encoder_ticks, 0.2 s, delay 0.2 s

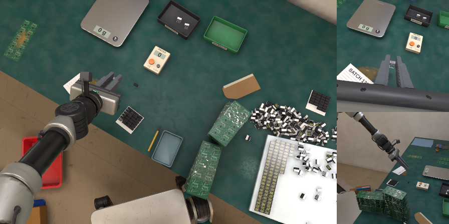R joints -34 49 -37 105 124 -4 104, 656 -58 107, 55 -38 -74, -56 -83 0, 15. Torso joints 160. Camera 325 -142 1025, 20 -5 -98, -26 -97 0
1664,2606,1623,3245,3460,2007,3231,15,160

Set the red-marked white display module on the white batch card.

1535,2687,1554,3241,3538,2135,3151,13,160
